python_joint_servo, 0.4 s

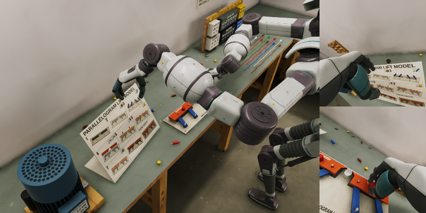R joints 107 12 -100 115 -144 95 -72, 584 177 83, 4 2 -100, 100 -3 4, 8, tips 21 43 153, 34 73 155, 8 70 154. L joints 96 88 -54 94 64 -77 45, 662 737 345, 0 0 -100, -77 -63 0, 64, tips 21 -16 153, 34 -100 155, 9 -101 154. Torso joints 421. Base. Camera -4 1363 1085, 47 -58 -67, -78 -63 0
right.servo_j([1.860, 0.210, -1.749, 2.011, -2.513, 1.651, -1.260])
right.gripper.move(0.008)
right.move_thumb(0.021, 0.043, 0.153)
right.move_index(0.034, 0.073, 0.155)
right.move_middle(0.008, 0.070, 0.154)
left.servo_j([1.681, 1.530, -0.946, 1.639, 1.116, -1.346, 0.787])
left.gripper.move(0.064)
left.move_thumb(0.021, -0.016, 0.153)
left.move_index(0.034, -0.100, 0.155)
left.move_middle(0.009, -0.101, 0.154)
torso.move(0.421)
base.move(0.000, 0.000, 0.000)

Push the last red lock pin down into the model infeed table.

right.servo_j([1.845, 0.209, -1.766, 2.000, -2.533, 1.637, -1.253])
right.gripper.move(0.000)
right.move_thumb(0.023, 0.059, 0.148)
right.move_index(0.031, 0.060, 0.150)
right.move_middle(0.008, 0.066, 0.151)
left.move_index(0.034, -0.101, 0.155)
